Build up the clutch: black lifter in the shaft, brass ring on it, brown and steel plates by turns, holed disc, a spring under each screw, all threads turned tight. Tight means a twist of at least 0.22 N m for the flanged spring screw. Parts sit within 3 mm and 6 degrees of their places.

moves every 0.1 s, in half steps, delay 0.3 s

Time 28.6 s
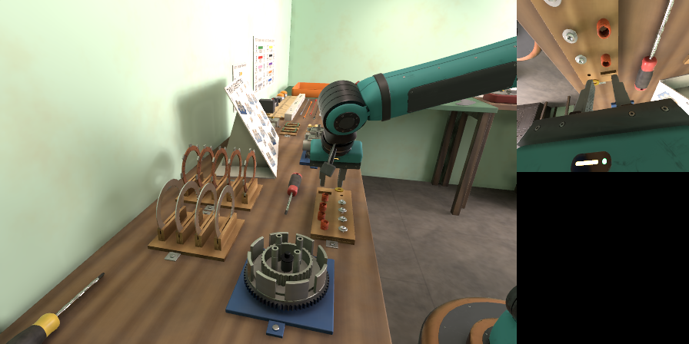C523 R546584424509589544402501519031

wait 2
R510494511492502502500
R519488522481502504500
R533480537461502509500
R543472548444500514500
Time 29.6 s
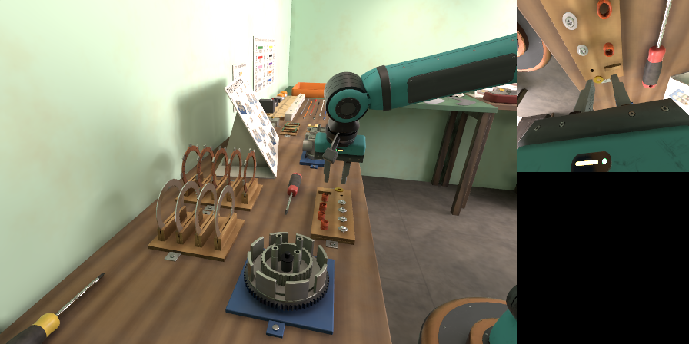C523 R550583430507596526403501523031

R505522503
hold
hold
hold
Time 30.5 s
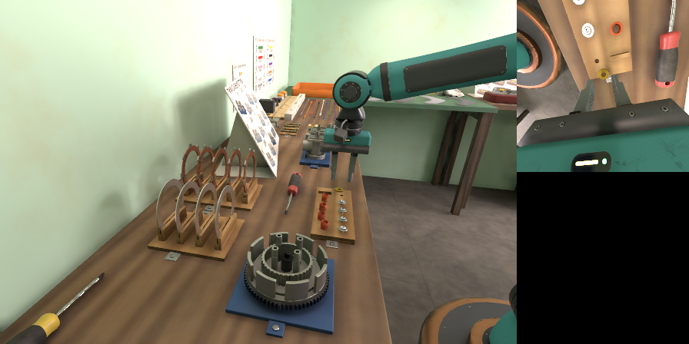C523 R555586435500600500403500523031

R500528500
hold
R503506499
hold
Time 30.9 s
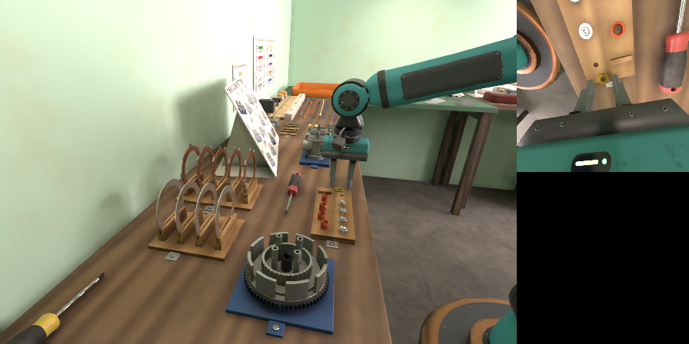C523 R555591435500600500403500523031

R503498499500500500469
hold
hold
hold
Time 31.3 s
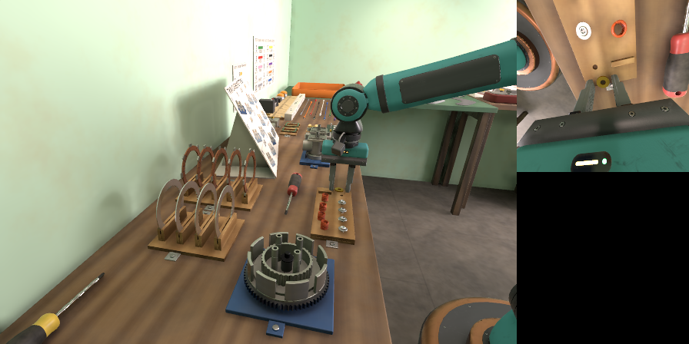C523 R555593435500600500403500523031

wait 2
R501482498
R499462497
R496440488
R490432475
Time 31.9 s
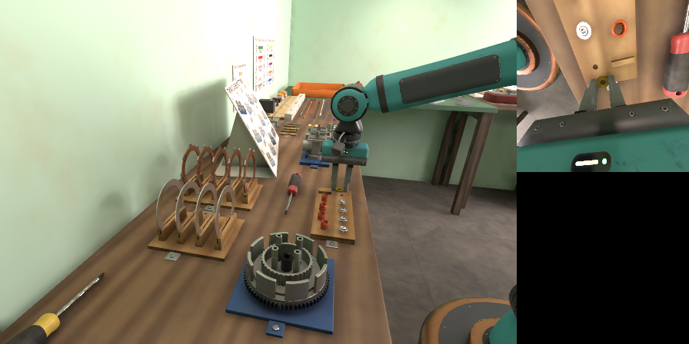C523 R555593435500600500403500523020

R474436443
R457448414
R446460388
R439470376
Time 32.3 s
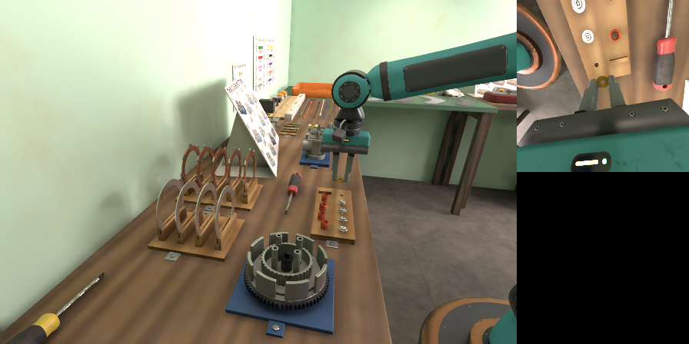C523 R554584433500600500403500523020

R437474371
R437478368
R435478367
R435478367
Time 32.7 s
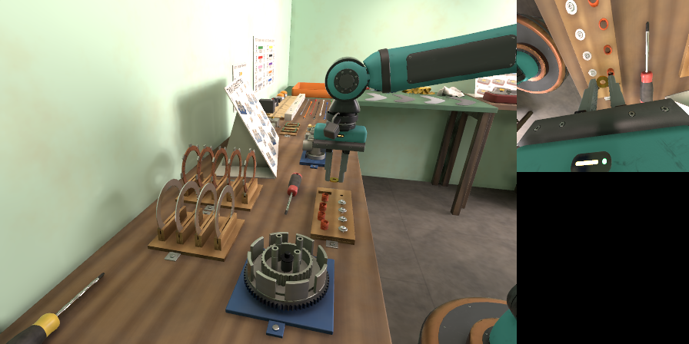C523 R544577414500600501403500523020

R435478367
R435478367
R434478368
R436480370
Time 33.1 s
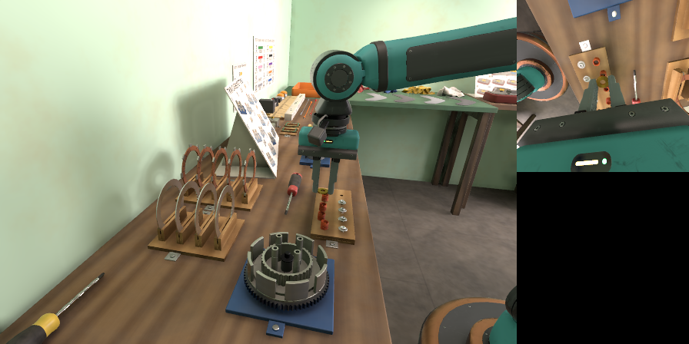C523 R533573391500600501403500523020

R438484373
R441494380
R453512402
R467532429
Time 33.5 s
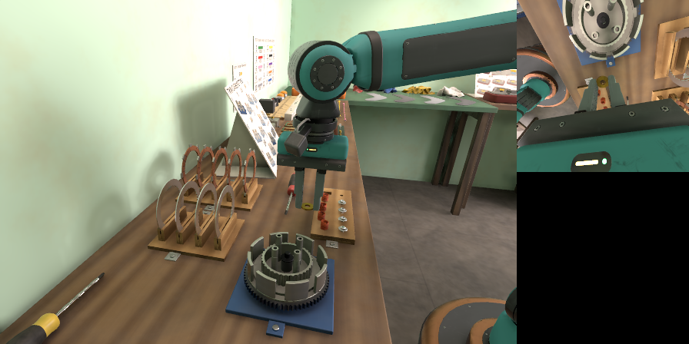C523 R521570368500600501403500523020

R483540463
R492540486
R499524497
R502510501
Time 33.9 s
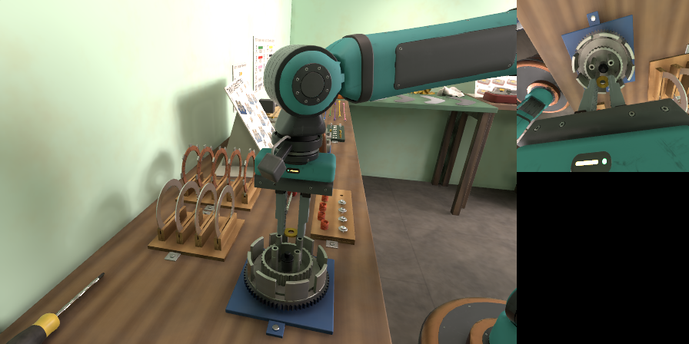C523 R513572351500600500403500522020

hold
hold
hold
hold
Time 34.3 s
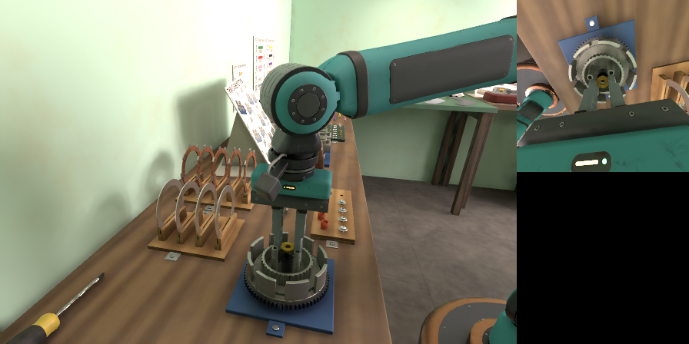C523 R513577350500600500403500523020

hold
hold
R503496502
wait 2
R503500502
R503504502
R503508502
R503510499
R503508499
R502504501
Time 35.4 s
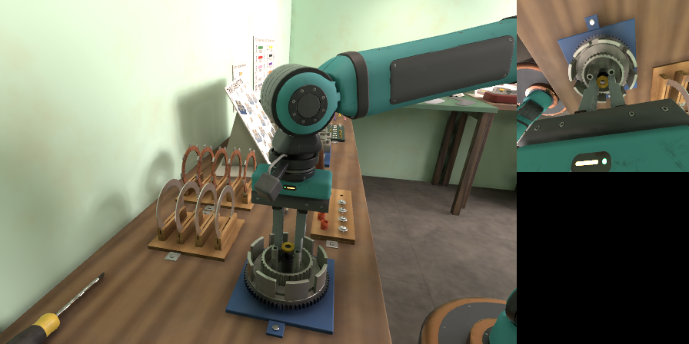C523 R513577351500600500403500523020

R502502501
R502504501
hold
hold
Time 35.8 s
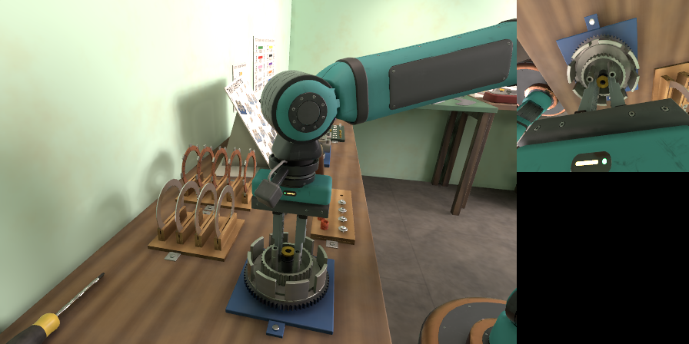C523 R513579350500600500403500523020

hold
hold
R503502502
R503506502
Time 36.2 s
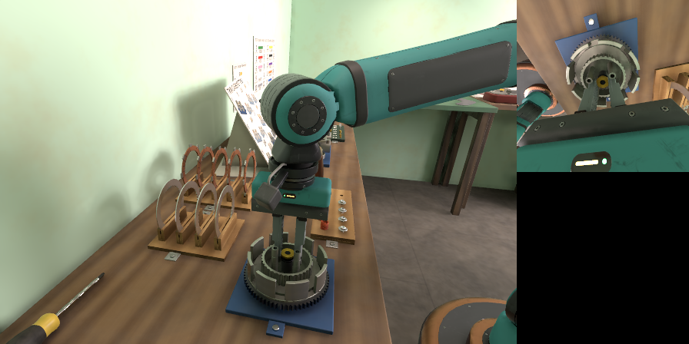C523 R513580350500600500403500523020

R503506502
R502502501500500500510
R502500501500500500508
hold
hold
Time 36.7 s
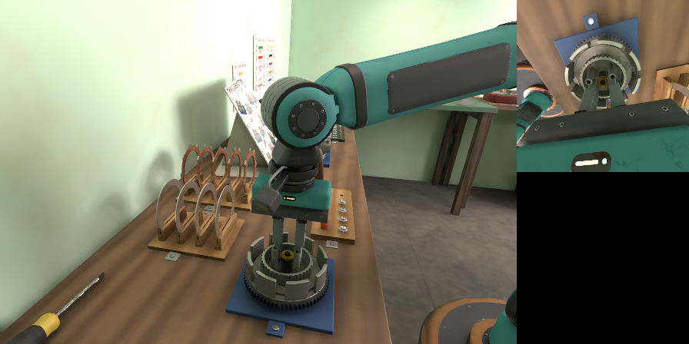C523 R513582351500600500403500523021

R504494500
R504478500
R503458502500500500508
R501436506501500503500
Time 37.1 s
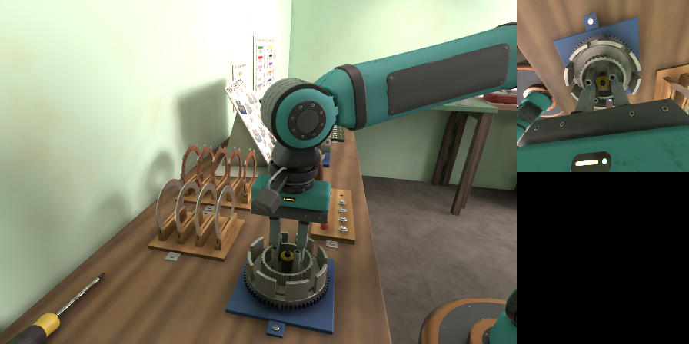C523 R513582351500600500403500523028

R498424515499500509500
R491432544496502528500
R483444579495504549500
R477464611495504572500
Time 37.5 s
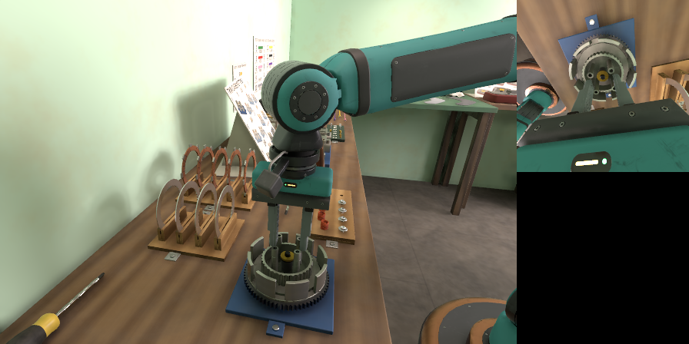C523 R513575351499600500403499522036

R472474627498502586500
R470482637504502595500
R470482642512502597500
R473482644518504594500
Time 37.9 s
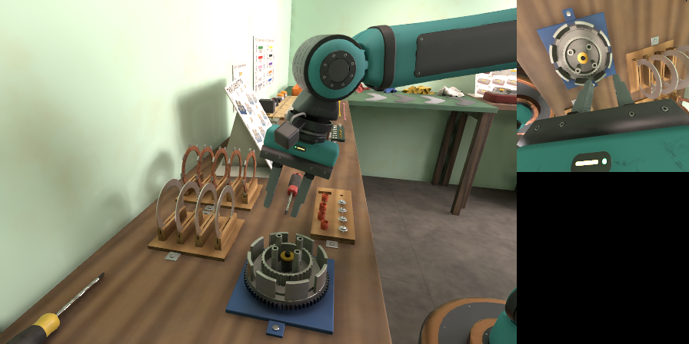C523 R509566364470595497407471525036

R477480642522506592500
R480480644527508588500
R484480646531512586500
R488484646532514580500
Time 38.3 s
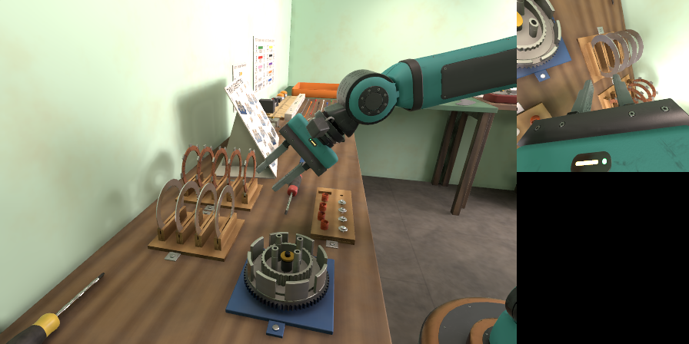C523 R503563389424565502437425522036

R493494647531514567500
R496510630526516552500
R498522589517512532500
R501528550
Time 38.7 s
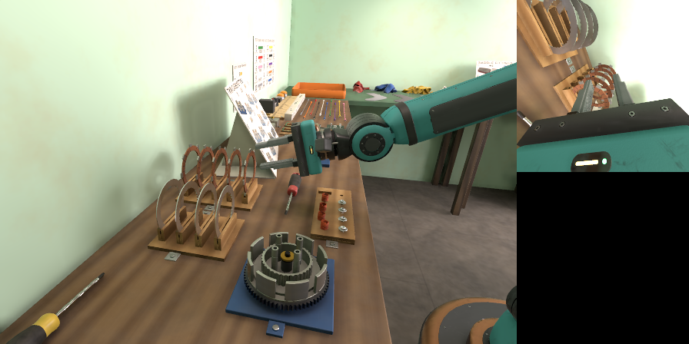C523 R500560413403519515482402509036

R502518520502504504500
hold
R502502501
hold
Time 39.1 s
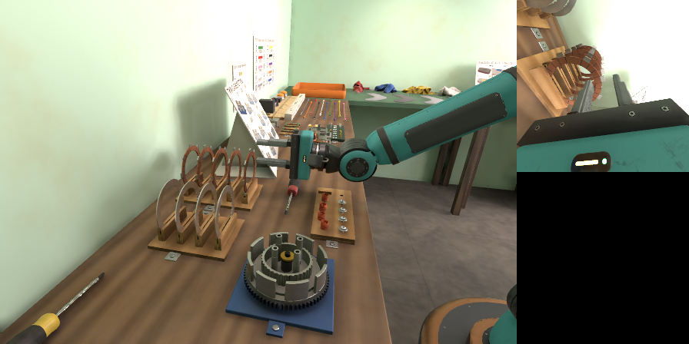C523 R499564428402500521500400500036

hold
hold
hold
R501498498
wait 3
R494498501
R487500501
